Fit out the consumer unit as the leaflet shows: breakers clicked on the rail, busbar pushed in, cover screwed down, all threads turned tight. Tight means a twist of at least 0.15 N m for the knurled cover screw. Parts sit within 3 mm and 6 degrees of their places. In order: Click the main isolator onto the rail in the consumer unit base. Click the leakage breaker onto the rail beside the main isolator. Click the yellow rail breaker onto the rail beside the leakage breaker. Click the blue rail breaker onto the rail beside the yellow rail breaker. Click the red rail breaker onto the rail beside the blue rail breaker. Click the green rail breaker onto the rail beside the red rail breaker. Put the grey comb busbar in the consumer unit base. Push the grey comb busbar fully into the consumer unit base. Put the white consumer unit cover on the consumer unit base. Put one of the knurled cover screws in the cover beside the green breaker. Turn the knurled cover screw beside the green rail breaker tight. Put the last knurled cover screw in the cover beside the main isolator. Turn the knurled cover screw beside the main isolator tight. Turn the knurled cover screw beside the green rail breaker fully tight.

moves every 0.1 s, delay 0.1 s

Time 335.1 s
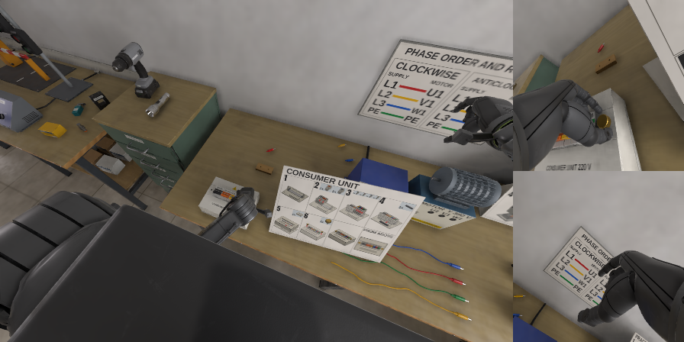C558 R613577331518589543534454582042t513502604i513577605m505537563r492534556l482533550e625556222 L493673324500600500499500400016t512481604i513440605m505464562r492467555l482467550e435623250 E522558

L498500500500497500500
hold
L499500500
hold
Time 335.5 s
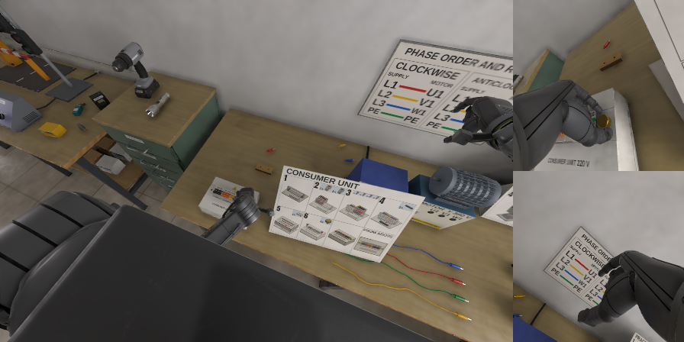C558 R613577331518589543534454582042t513502604i513577605m505537563r492534556l482533550e625556222 L493673324500600500506500400016t512481604i513441605m505464562r492467555l482467550e437624249 E522558

hold
L500500498
L500500497t500498500i500503500
Lt500495500i500505500
hold
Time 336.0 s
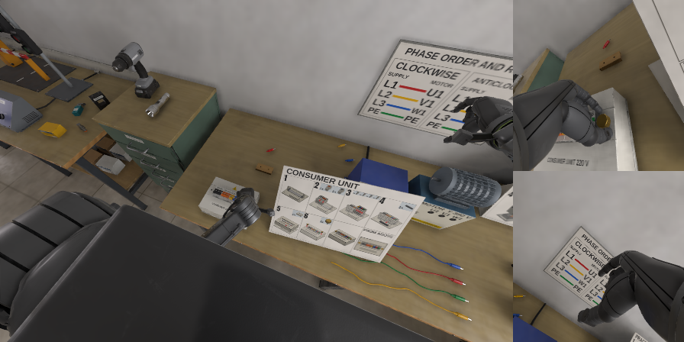C558 R613577331518589543534454582042t513502604i513577605m505537563r492534556l482533550e625556222 L493673323500600500506500400015t513480604i513442605m505464562r492467555l482467550e437624249 E522558

Lt500496500i500505500
L499500499t500496500i500505500
Lt500499500i500505500
Lt501495499i501506498
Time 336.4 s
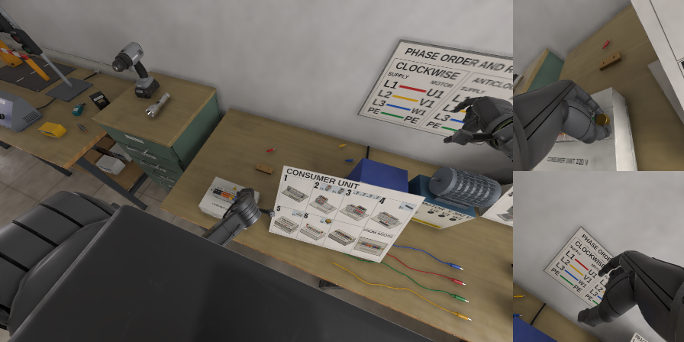C558 R613577331518589543534454582042t513502604i513577605m505537563r492534556l482533550e625556222 L493673323500600500506500400009t513476605i513446606m505464562r492467555l482467550e437624249 E522558

Lt502483494i503517493m500500498r500500498l500500499
Lt503472488i505527486m500500497l500500498
Lt504470486i506529485r500500497
Li506529485m500500497l501500498
Lt503471487m500500497r500500498l501499498
Lr500500498
Lm500500497r500500498l500500498
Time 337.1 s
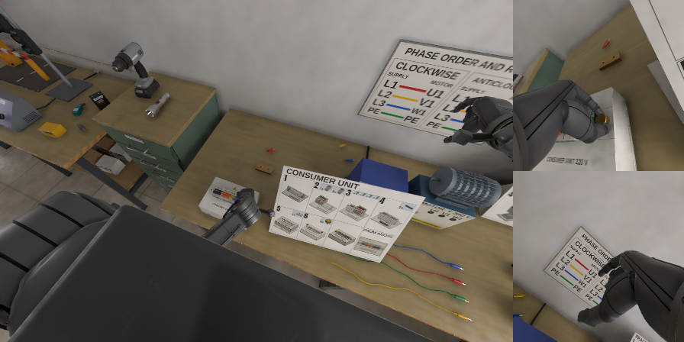C558 R613577331518589543534454582042t513502604i513577605m505537563r492534556l482533550e625556222 L493673323500600500506500400005t513474604i513448605m505463557r492467552l483467547e437624249 E522558

hold
Lt503471486m500500498r500500498l500500498
L499499499500501500500m500500498r500500498
L499499500500507500500e487499510
L498499500500514500500
L498499501500519500500m500499499r500499499l500499499
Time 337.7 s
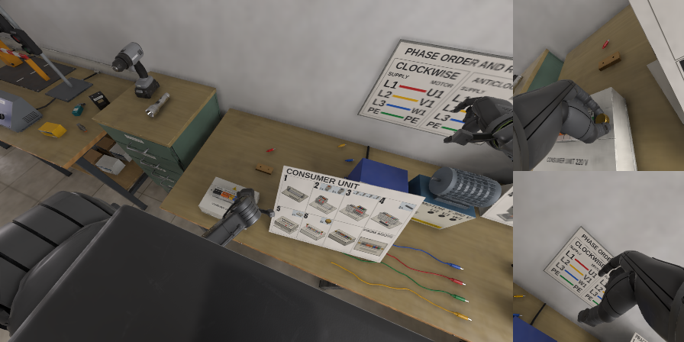C558 R613577331518589543534454582042t513502604i513577605m505537563r492534556l482533550e625556222 L493673323500600500504500400005t513474604i513448605m505463554r492467549l482466544e436623249 E522558

L498499501500521500500
L498499501500522500500
L498499502500523499500
L498499502500523499500t501471486r499499499l500499499
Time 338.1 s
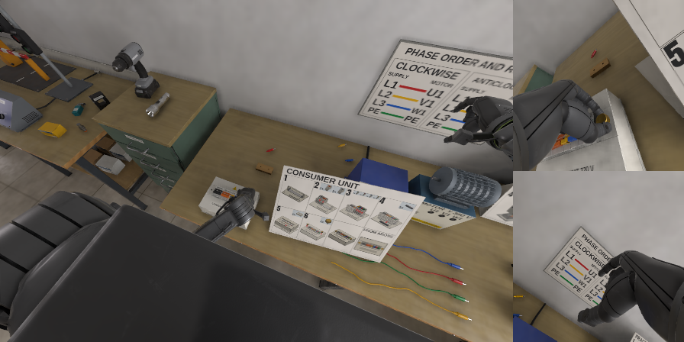C558 R613577331518589543534454582042t513502604i513577605m505537563r492534556l482533550e625556222 L493673323499600500483500402006t515474604i513449605m505462553r492466548l482466543e428622255 E522558

L498499502500523499500
L498499501500523500500
L498499502500523500500
L498499502500523500500
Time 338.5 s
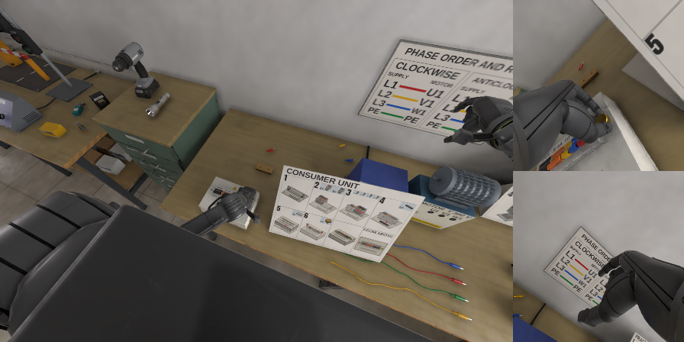C558 R613577331518589543534454582042t513502604i513577605m505537563r492534556l482533550e625556223 L493673323500600500456500410006t516475604i513449605m505462553r491465547l482465542e419618263 E522558

L499499501500524499500t499470486i506528485r500499500
L499499501500524499500
L499499501500522499500
L499499501500516499500t497470486
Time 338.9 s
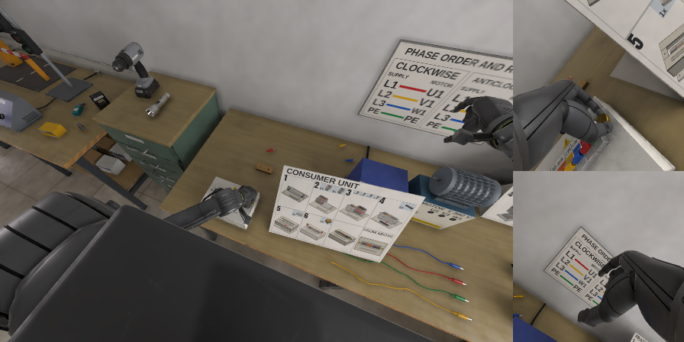C558 R613577331518589543534454582042t513502604i513577605m505537563r492534556l482533550e625556223 L493673323500600500435500424006t517475604i513449605m505462553r491464547l482465542e412614272 E522558

hold
L499499501
Le498497507
hold
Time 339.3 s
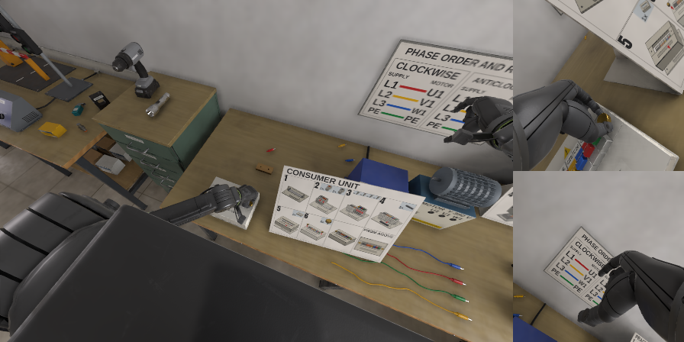C558 R613577331518589543534454582042t513502604i513577605m505537563r492534556l482533550e625556222 L493673323500600500428500431006t517475604i513449605m505462553r491464547l482465542e411612274 E522558

Lt496470486
hold
hold
hold
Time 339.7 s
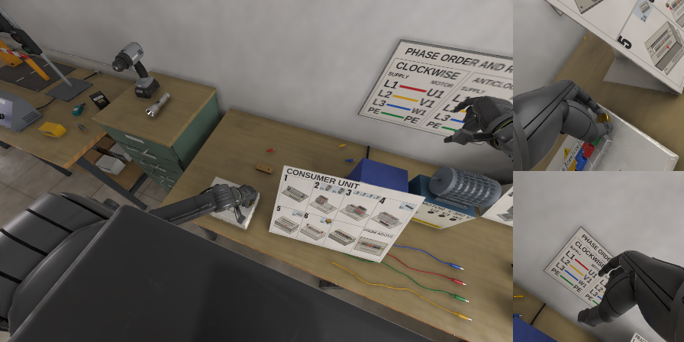C558 R613577331518589543534454582042t513502604i513577605m505537563r492534556l482533550e625556222 L493673323500600500427500431006t516475604i513449605m505462553r491464547l482465542e410611275 E522558

Lt497484495i503516494
Lt501500500i500501500
Lt500501500i500499500
Lt500501500i500498500
Lt499501500i500498500
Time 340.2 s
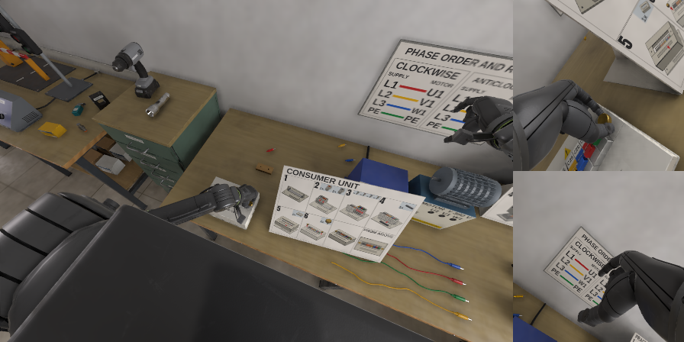C558 R613577331518589543534454582042t513502604i513577605m505537563r492534556l482533550e625556222 L493673323500600500427500431010t517477605i513448605m505462553r491464547l482465542e410611276 E522558

Lt499502500i500497500
Lt497505499i500495500m500501503r500500502l500501503
Lt496504499i500495500r500501503l500501502
Lt497502500m500500506r500502506l501502505
Lm500500505l500501502
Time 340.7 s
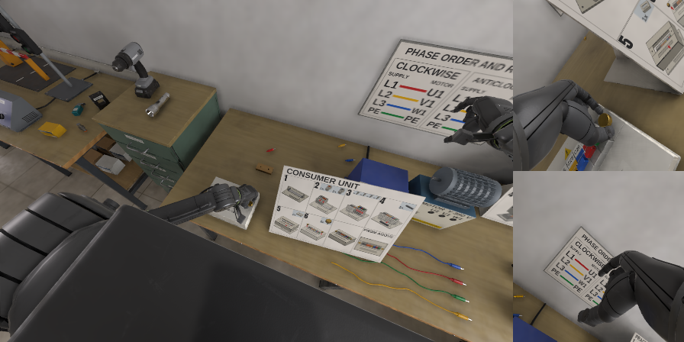C558 R613577331518589543534454582042t513502604i513577605m505537563r492534556l482533550e625556222 L493673324500600500427500432016t515481604i513443605m505463555r492465549l482465544e410611276 E522558

Lm500500505r500500503l501502503
Lt499499500m500501503r500500502l500501502
Lm500500502r500500502
Ll500500501
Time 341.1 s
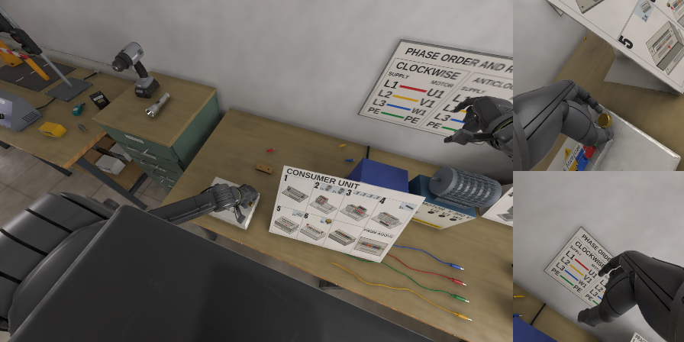C558 R613577331518589543534454582042t513502604i513577605m505537563r492534556l482533550e625556222 L493673324500600500427500432016t513481604i513441605m505464561r492466554l482468549e410611276 E522558

Lr500500501l500500501
Lm500500501r500500501
Ll500500501
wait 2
L499500499500495500500
L499500499500489500500
L500500499500483500500
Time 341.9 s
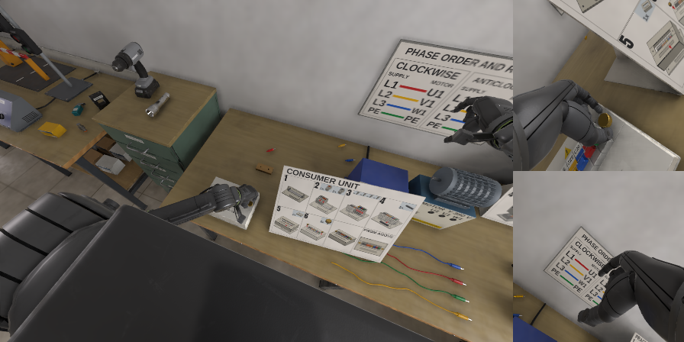C558 R613577331518589543534454582042t513502604i513577605m505537563r492534556l482533550e625556222 L493673324500600500429500430016t513481604i513441605m505464562r492466556l482468550e410611275 E522558

L500500498500479500500
L500499498501476501500
L499500498501475501500
L499500498501475501500
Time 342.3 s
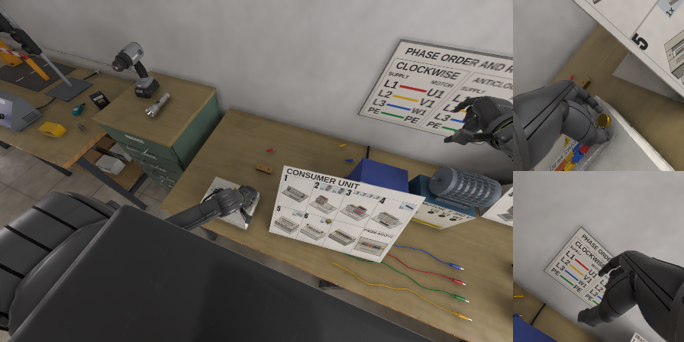C558 R613577331518589543534454582042t513502604i513577605m505537563r492534556l482533550e625556222 L493673323500600500446500416016t513481604i513441605m505464562r492466556l482468550e415616268 E522558

L499500499500475500500
L499499499500474500500
L500499498500474500500
L500500498501474501500
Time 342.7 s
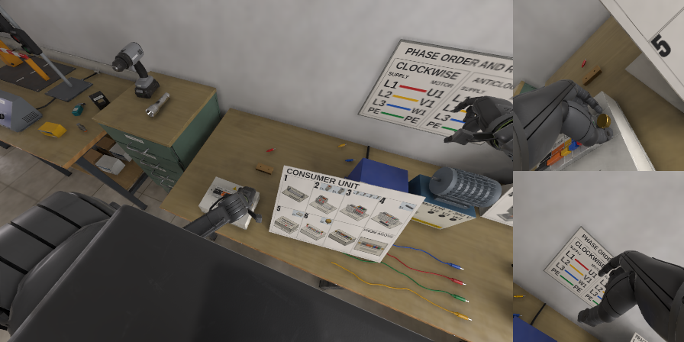C558 R613577331518589543534454582042t513502604i513577605m505537563r492534556l482533550e625556222 L493673323500600500471500404016t513481604i513441605m505464562r492466556l482468550e423620259 E522558

L500500498501475501500
L500500499501478501500
L499500498500481500500
hold
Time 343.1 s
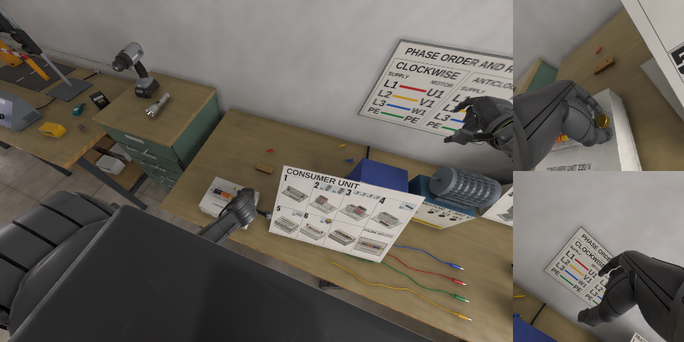C558 R613577331518589543534454582042t513502604i513577605m505537563r492534556l482533550e625556222 L493673323500600500497500400016t513481604i513441605m505464562r492466556l482468550e433623252 E522558

L499499499500493500500
hold
hold
hold
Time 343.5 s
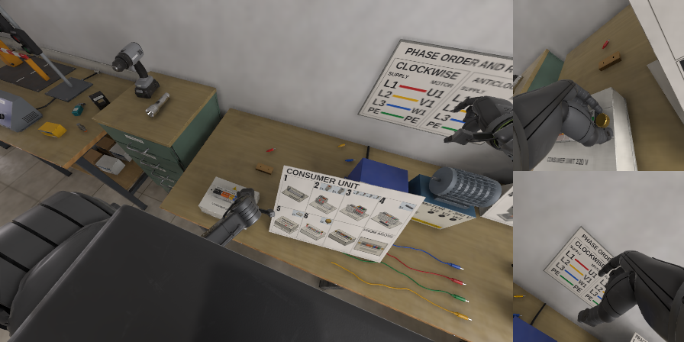C558 R613577331518589543534454582042t513502604i513577605m505537563r492534556l482533550e625556222 L493673323500600500505500400016t513481604i513441605m505464562r492466556l482468550e437623249 E522558

Lt500498500i500502500
L499500500t500495500i500504500
Li500504500
Lt500496500i500504500
Lt500496500i500504500
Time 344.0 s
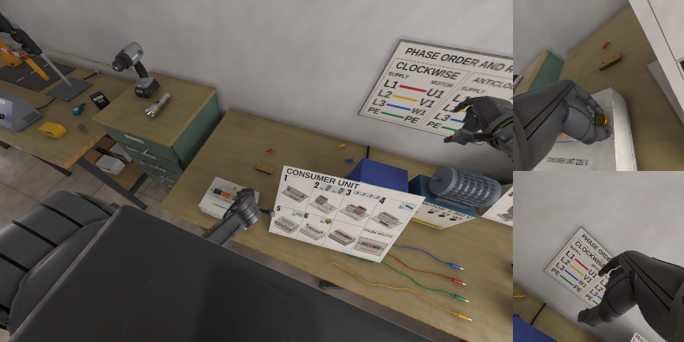C558 R613577331518589543534454582042t513502604i513577605m505537563r492534556l482533550e625556222 L493673323500600500505500400010t513477604i513444605m505464562r492466556l482468550e437624249 E522558

Li500504500
Lt500501500i500505500
Lt501489497i502511497m500500499r500500499
Lt502477491i504521490m500500497r500500497l501499498
Lt504468485i506529484
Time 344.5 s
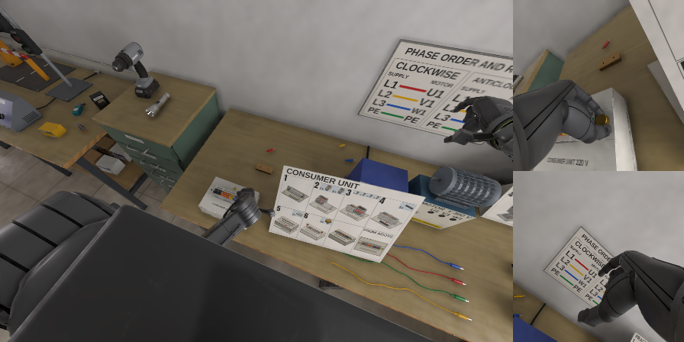C558 R613577331518589543534454582042t513502604i513577605m505537563r492534556l482533550e625556222 L493673323500600500505500400007t513476604i514448606m505464562r492466555l482468550e437624249 E522558

L499500499i503527485m500500497
Li500526486m500500497r500500498l501500498
Lt506470486r500500498
Lm500500497r500500498l500500498
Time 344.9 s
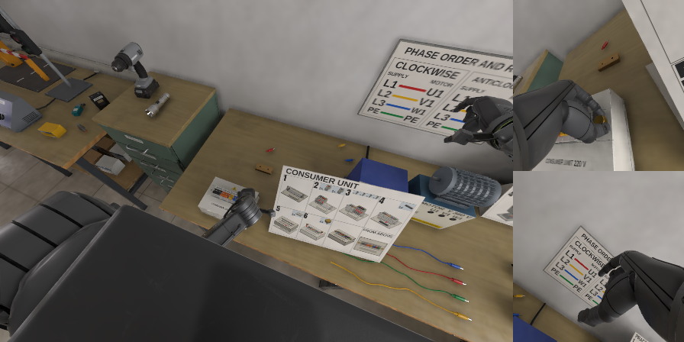C558 R612577331517589543534454582042t513502604i513577605m505537563r492534556l482533550e624556222 L493673323500600500505500400003t512473604i514450604m505464558r492466552l483467547e436624249 E522558

L495499499500501500500r500500498l500500498e495499504
L495500499500507500500
L496500500500513500500m500500498r500500498l500500498
L495500500500519501500
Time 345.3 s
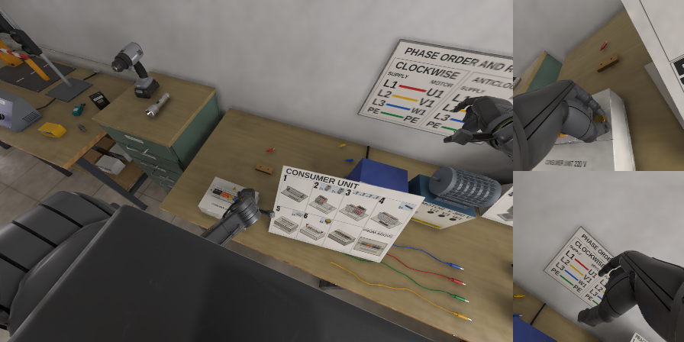C558 R612577331518589543534454582042t513502604i513577605m505537563r492534556l482533550e624556222 L493673323500600500501500400003t514472604i514450605m506464555r492466550l482467545e435623250 E522558

L496499500500521500500
L496499500500522500500t502472486m500499499r500499499l500499499
L496499500500523500500
L496499500500523500500
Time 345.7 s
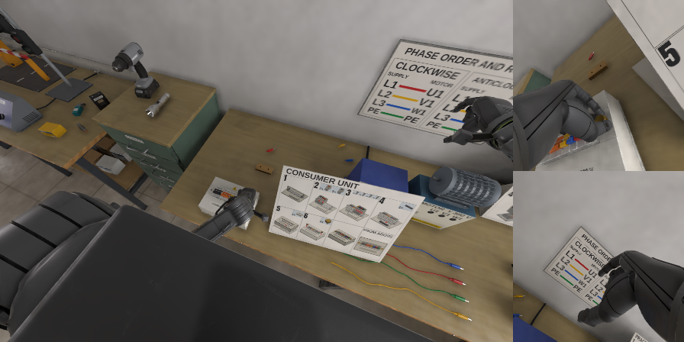C558 R612577331518589543534454582042t513502604i513577605m505537563r492534556l482533550e625556222 L493673323500600500479500402003t517472603i514450605m506463554r492466548l482466543e428622254 E522558

L496499500500523500500t498473487i505527485m500499499r500499499l500499499
L497499500500523500500
L497499500500523500500
L497499500500523500500t495474488r499499499
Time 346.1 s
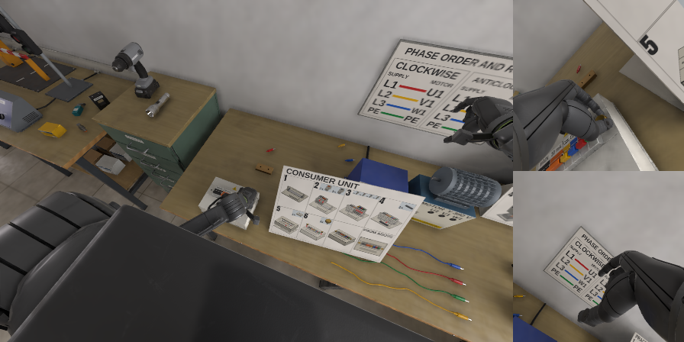C558 R612577331518589543534454582042t513502604i513577605m505537563r492534556l482533550e625556222 L493673323499600500456500410002t520470603i513450605m506462553r492465547l482465543e420619261 E522558

L496499501500523500500
L496499501500523500500t493477488i505527485
L494499501500522500500t497481490i506526486
L494499499499516500500t496489493i505525486
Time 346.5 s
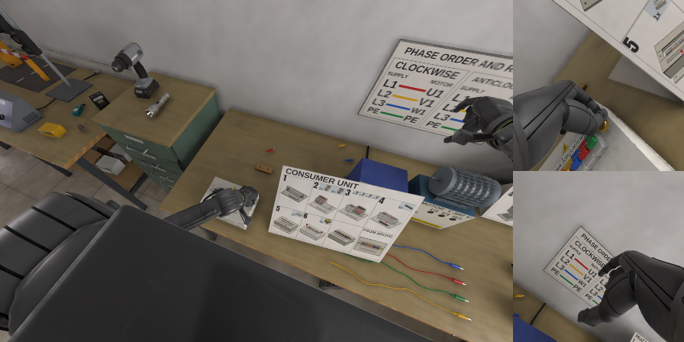C558 R612577330517589543534454582042t513502604i513577605m505537563r492534556l482533550e624556222 L493673323499600501435500424000t521456598i514454603m506462552r491464547l482465542e413615269 E522558

hold
L495499499500504500500t495489494i505526486
hold
Li505526485
